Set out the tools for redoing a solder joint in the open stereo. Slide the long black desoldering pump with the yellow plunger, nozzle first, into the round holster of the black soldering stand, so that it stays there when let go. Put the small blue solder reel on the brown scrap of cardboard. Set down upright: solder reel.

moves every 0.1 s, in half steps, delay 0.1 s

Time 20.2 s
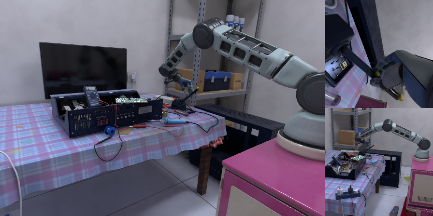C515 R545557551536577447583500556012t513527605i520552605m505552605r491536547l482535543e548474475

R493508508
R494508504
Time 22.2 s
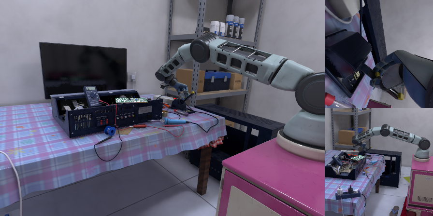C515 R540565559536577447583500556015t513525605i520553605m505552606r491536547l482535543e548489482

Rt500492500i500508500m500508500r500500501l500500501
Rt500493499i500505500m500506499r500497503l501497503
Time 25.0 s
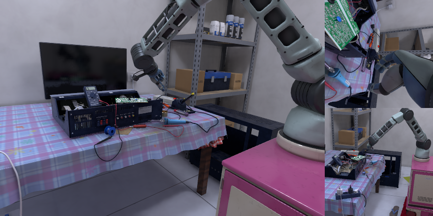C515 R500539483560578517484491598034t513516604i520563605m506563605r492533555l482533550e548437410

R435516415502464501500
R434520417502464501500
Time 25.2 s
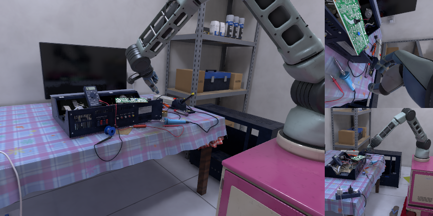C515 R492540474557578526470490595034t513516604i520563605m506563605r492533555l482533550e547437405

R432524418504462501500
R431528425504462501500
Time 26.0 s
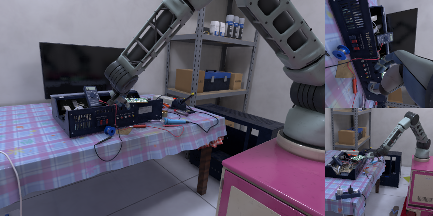C515 R461554445532577555424486564034t513516604i520563605m506563605r492533555l482533550e539447389

R437554470501470503500
R450546475501476503500
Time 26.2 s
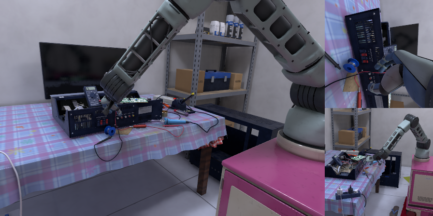C515 R453560441524577559416485553034t513516604i520563605m506563605r492533555l482533550e536452386

R464532483501484503500
R478520491502490501500
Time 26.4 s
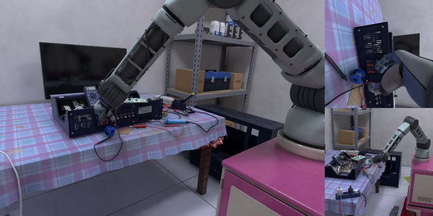C515 R447565439517577561412485545034t513516604i520563605m506563605r492533555l482533550e533457384

hold
hold
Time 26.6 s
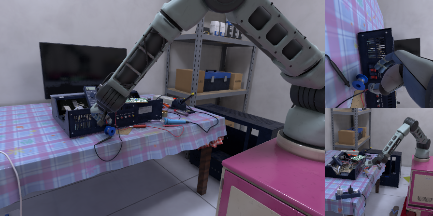C515 R444567437515577562410484541034t513516604i520563605m506563605r492533555l482533550e532459383

hold
hold
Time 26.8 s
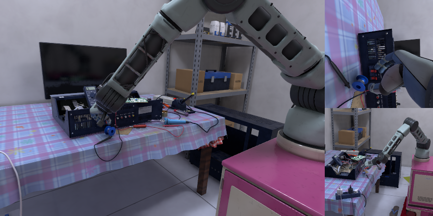C515 R444567437514577562410484541034t513516604i520563605m506563605r492533555l482533550e532459383

R498516510
R500530522
R500540528497500501500
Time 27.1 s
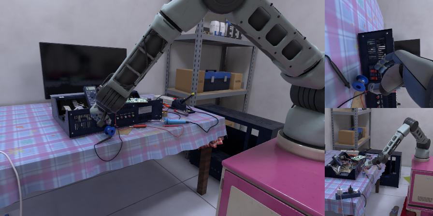C515 R444568438514577562410484541034t513516604i520563605m506563605r492533555l482533550e531459383

R501544530e485520516
R502538527e488518514
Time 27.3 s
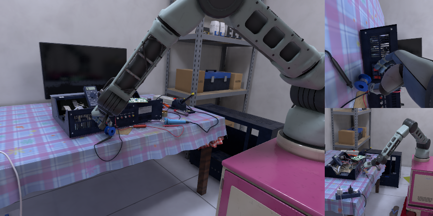C515 R444572441514577562410484541034t513516604i520563605m506563605r492533555l482533550e530462384

R504534521
R505526515
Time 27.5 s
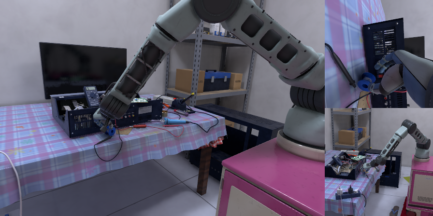C515 R445576444514578562410484541034t513516604i520563605m506563605r492533555l482533550e528464386

R504522512
R501514507
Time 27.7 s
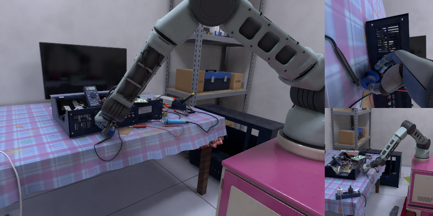C515 R446578446514578562410484541034t513516604i520563605m506563605r492533555l482533550e527466386

hold
hold
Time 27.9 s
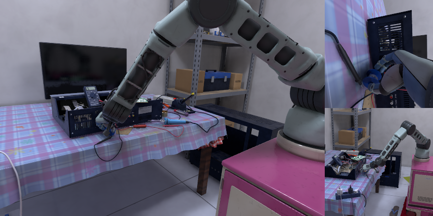C515 R446579447514578562410484541034t513516604i520563605m506563605r492533555l482533550e527467386

Rt500504500i500496500m500496500
Rt500505500m500495500
Ri500496500m500495500
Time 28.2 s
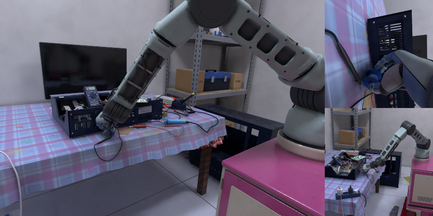C515 R446579447514578562410484541031t513518604i520561605m506561605r492533555l482533550e527467386

Rt500504500i500496500m500495500
Rt500504500i500496500m500495500
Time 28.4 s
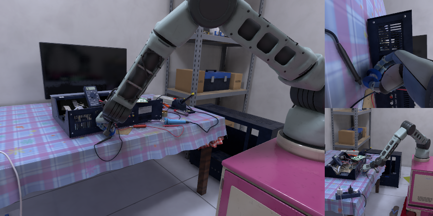C515 R446579447514578562410484541025t513520604i520558605m506558605r492533555l482533550e527467386

Rt500499500i500495500m500501500
Rt500503499i500499500m500499499
Rt501508498i499498499m500496498r500501499l500500499
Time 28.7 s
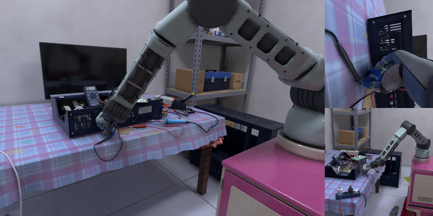C515 R446579447514578562410484541025t512519605i520556606m506557606r492533555l482533550e527467386

Rt501514497i499497499m499494498r500500497l501500498
Ri499496498
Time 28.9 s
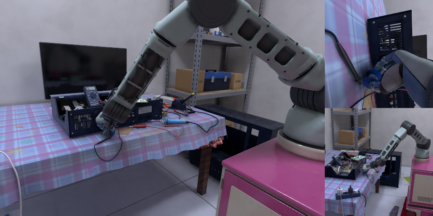C515 R446579447514578562410484541024t513520604i520557605m506557605r492534555l482533550e527467386

Ri500495498m500494498r500500498l501500498
Ri500494499r500500498l501500498
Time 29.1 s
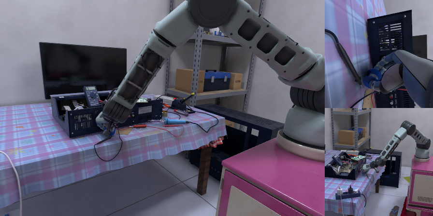C515 R446579447514578562410484541022t513522604i520557605m505557605r492534553l482533549e527467386

Rr500500498
Rr500500498l500500498
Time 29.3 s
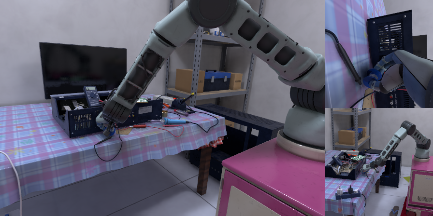C515 R446579447514578562410484541022t513522604i520557605m506557605r492534552l483533547e527467386

hold
Rr500500498l500500498
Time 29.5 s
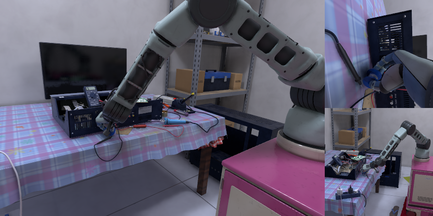C515 R446579447514578562410484541022t513522604i520556605m506557605r492533550l483533546e527467386

hold
R499506502
hold
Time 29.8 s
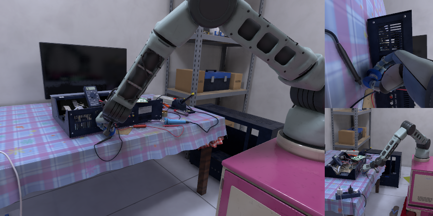C515 R446579447514578562410484541022t513522604i520556605m506557605r492533549l482533545e527467386

hold
R498506499
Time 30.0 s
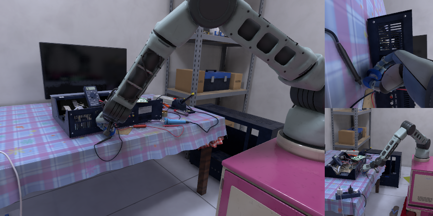C515 R446579447514578562410484541022t512522604i520556605m506557605r492533549l482533544e527467386

hold
hold
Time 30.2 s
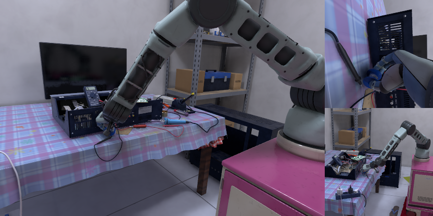C515 R446579447514578562410484541022t512522604i520556605m506557605r492533549l482533544e526467386

R506484491
R516464487501498498500
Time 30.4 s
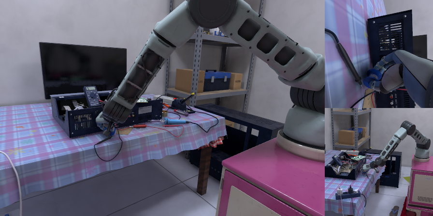C515 R446579447514578562410484541022t512522604i520556605m506557605r492533549l482533544e526467386

R536454502501492498500
R556460522500486500500
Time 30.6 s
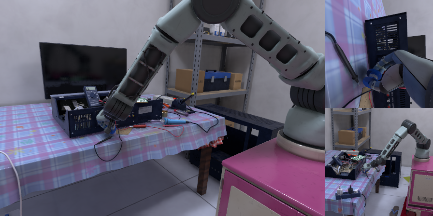C515 R448575446514577562410484540022t512522604i520556605m506557605r492533549l482533544e529463386

R563486541500482500500
R560516550501482498500t502511497m499494498r500501499l500501499
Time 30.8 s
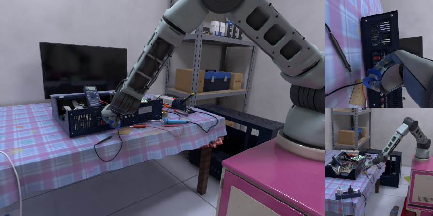C515 R454570448510577563408484536022t512522604i520556605m506556605r492533549l482533544e533456386

R534540539498488499500
R505546519
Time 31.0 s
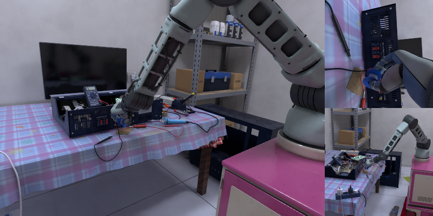C515 R460571453506577563406484529022t513522604i520556605m506556605r492534548l482533544e535453389

R496542509
R495530502r499501499l500501499
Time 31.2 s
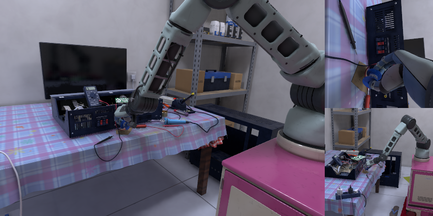C515 R461576455504578563405484527022t513522604i520556605m505556605r492534548l482534544e533455393

R497516501
hold
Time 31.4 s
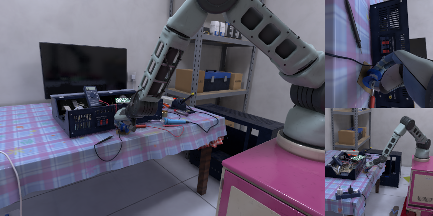C515 R461579456504578563405484527022t513522604i520556605m505556605r492534547l482534543e531457394

hold
R498504499
hold
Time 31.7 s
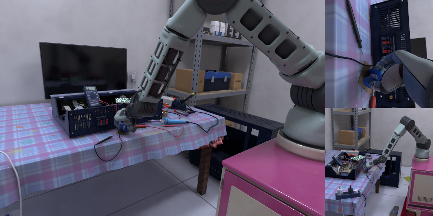C515 R461579456504578563405484527022t512522604i520556605m505556605r491535547l482535543e531457394

hold
hold
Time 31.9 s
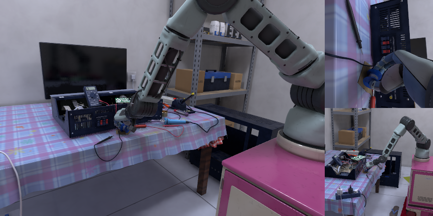C515 R461579456505578563405484527022t512522604i520556605m505556605r491535547l482535543e531457394

R498504499
hold
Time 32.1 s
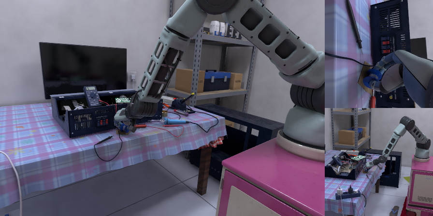C515 R461579456505578563405484527022t512522604i520556605m505556605r491535547l482535543e531457394

hold
hold
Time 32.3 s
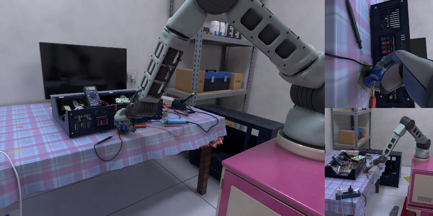C515 R461579456505578563405484527022t513522604i520556605m505556605r491535547l482535543e531457394

Rr500501500
Rt501505499i499497499m500497499
Rt500499500i500501500m500501500r500499500
Rt500498500i500502500m500502500r500499500
Rt500498500i500503500m500503500
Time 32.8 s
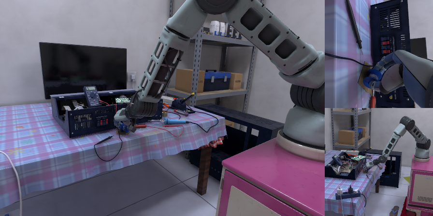C515 R461579456505578563405484527024t512521604i520557605m505557605r491535547l482535543e531457394

Rt500497500i500504500m500504500
Rt500495500i500506500m500505500r500500502l500500501
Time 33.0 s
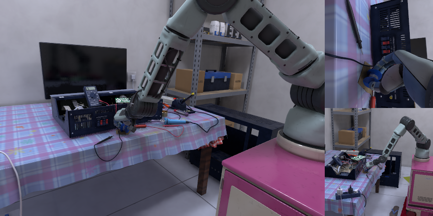C515 R461579456505578563405484527027t512520604i520559605m505559605r491535547l482535543e531457394

Rr500499505l500499502
Rr500499504l501499505
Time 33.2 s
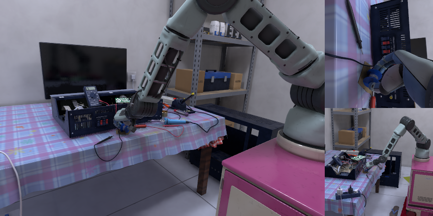C515 R461579456505578563405484527032t512517604i520562605m505562605r491534547l482535543e531457394

Rm500501500l501499504
Rr500500502
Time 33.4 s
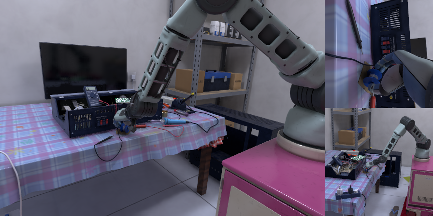C515 R461579456505578563405484527036t512515604i520564605m505564605r492534551l482534545e531457394

R496494494l500500501
R492480484t500499500m500501500r500500502l500500501
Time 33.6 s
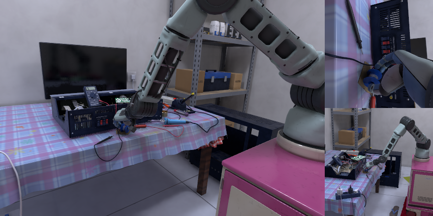C515 R461579456505578563405484527037t512515604i520564605m505564605r492533552l482533547e531457394

R493466474t500491500i500509500m500509500r500500502l500500501
R502456468t501488500i500511500m500512500l500500501
